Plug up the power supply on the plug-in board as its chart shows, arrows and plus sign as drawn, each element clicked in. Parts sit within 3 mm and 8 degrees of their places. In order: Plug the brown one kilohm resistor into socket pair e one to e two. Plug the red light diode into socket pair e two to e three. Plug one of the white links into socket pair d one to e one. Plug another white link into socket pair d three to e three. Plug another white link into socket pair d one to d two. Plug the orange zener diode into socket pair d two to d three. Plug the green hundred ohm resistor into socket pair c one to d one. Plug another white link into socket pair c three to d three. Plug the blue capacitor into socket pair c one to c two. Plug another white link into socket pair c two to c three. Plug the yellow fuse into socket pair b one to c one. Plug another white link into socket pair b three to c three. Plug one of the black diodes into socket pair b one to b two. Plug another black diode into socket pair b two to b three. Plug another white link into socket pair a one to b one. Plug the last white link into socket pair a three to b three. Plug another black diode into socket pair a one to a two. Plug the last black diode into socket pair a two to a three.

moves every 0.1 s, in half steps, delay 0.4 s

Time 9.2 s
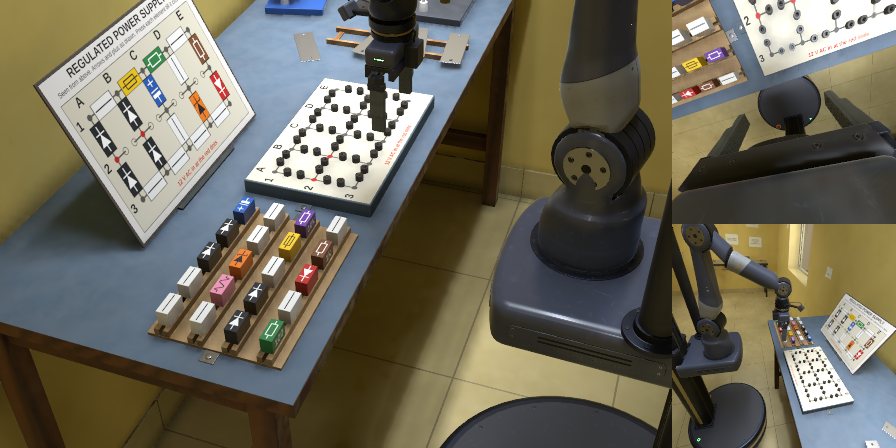C539 R508687549500600500539500592110e569585507

hold
hold
hold
hold
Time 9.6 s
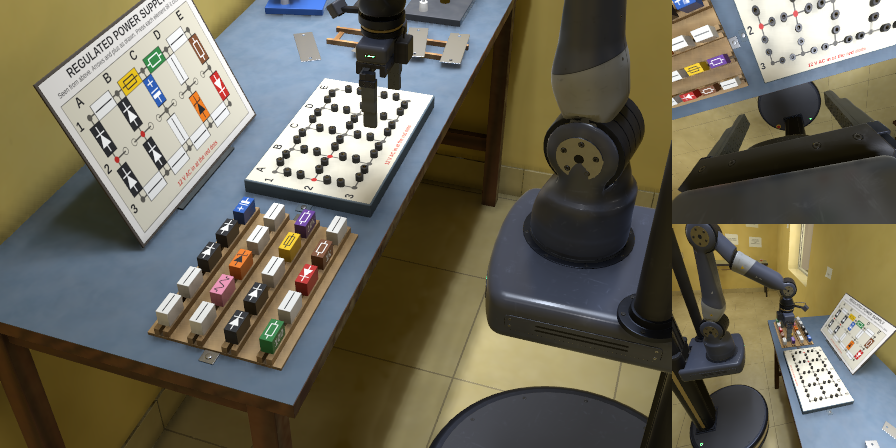C539 R505687552500600500535500594110e567585513

R498502496500496500460
R495504491500490500460
R489508481500480500460
R485512472500472500460
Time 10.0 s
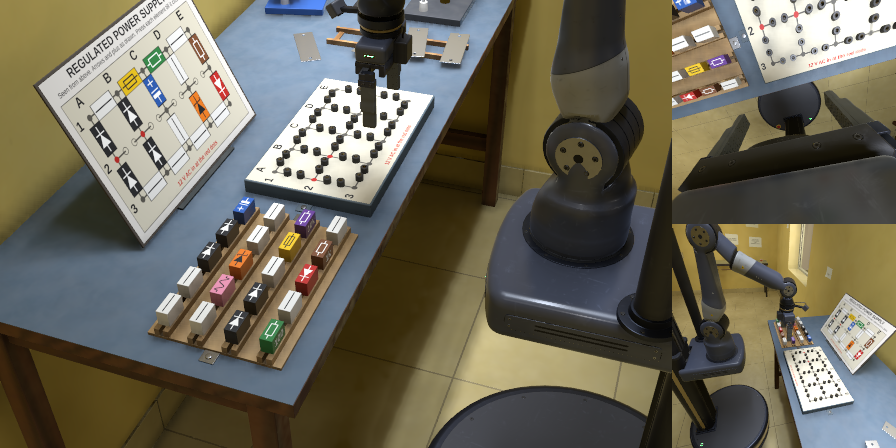C539 R505687552500600500535500594110e567585513

R480514468500466500460
R479516466500462500460
R479516466500462500466
R478516464500462500500
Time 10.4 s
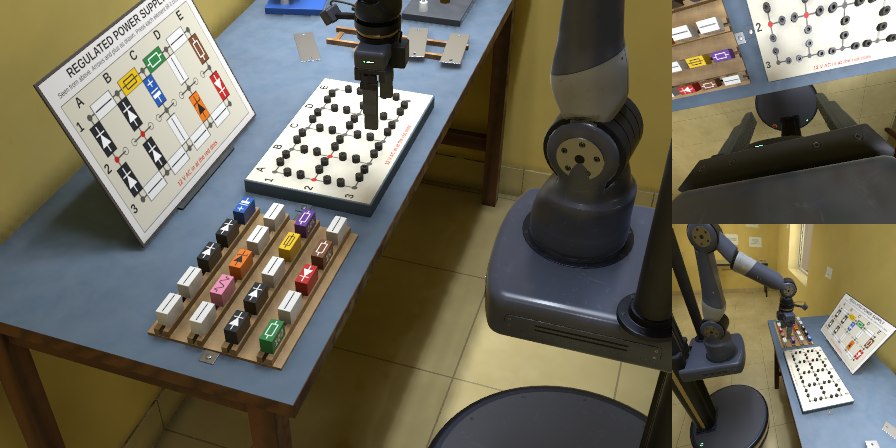C539 R503688549500600500525500597083e566585513

R478516464500460500500
R480516463500462500500
R480516463498462501500
R478516464498462501500
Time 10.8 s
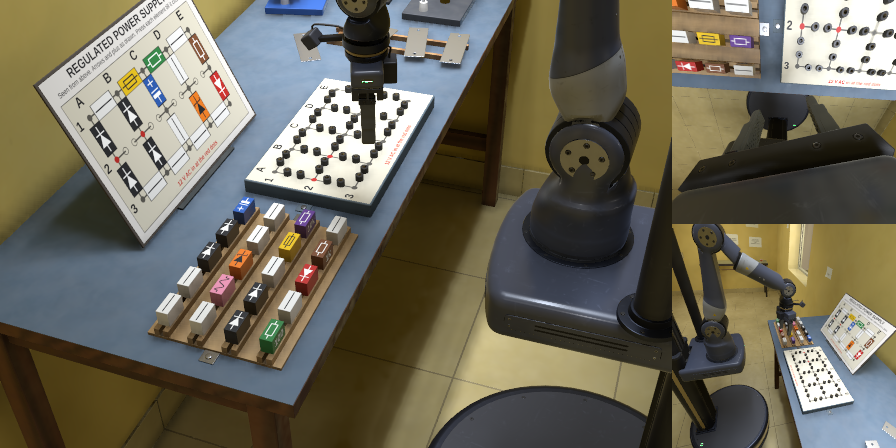C539 R499692541500600500498500600059e563585513

R478516464500462500500
R478516464500462500500
R478516464500462500500
R478516464498462501500
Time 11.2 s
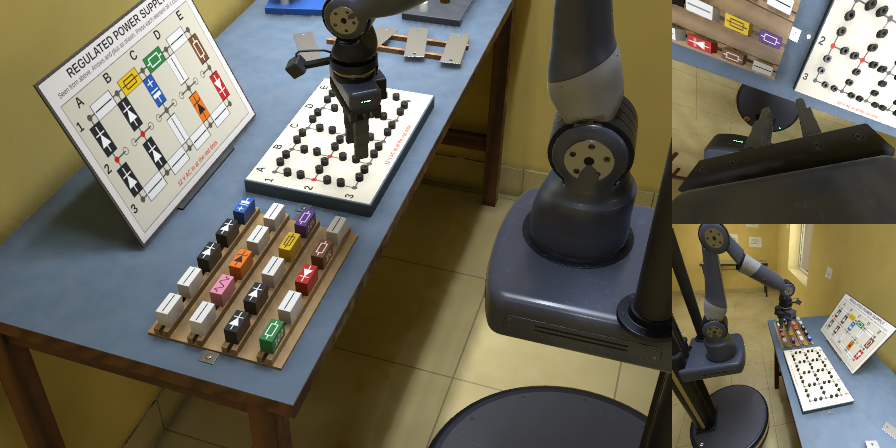C539 R494695533500600500469500595036e559586513

R478516464498462501500
R479518466500462500500
R478522464500462500500
R478526464500462500500
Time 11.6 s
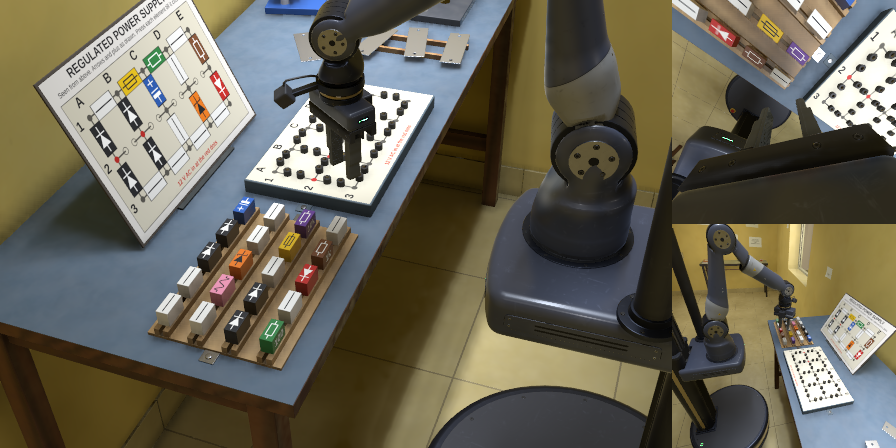C539 R489699525500600501443500582036e554587512

R478532464498462501500
R481540465498462501500
R484548470500468500500
R488552479500476500500
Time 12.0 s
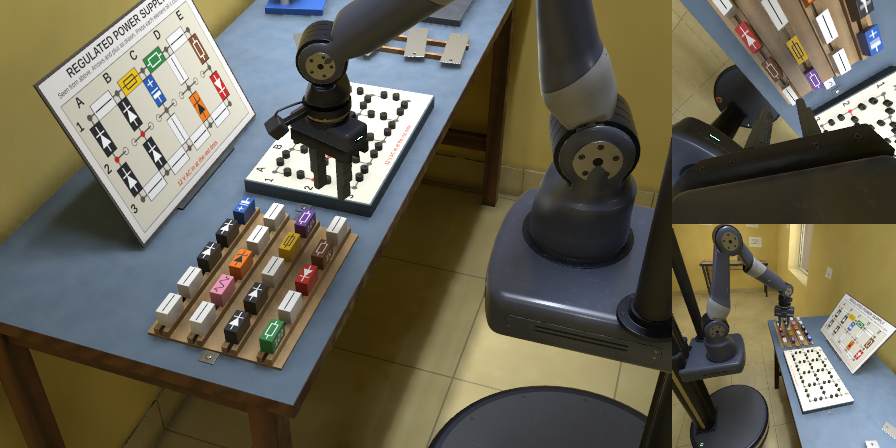C539 R484704517500600500422500562036e548589510

R494544489
R498530496498496501500
R502514499
R503504501
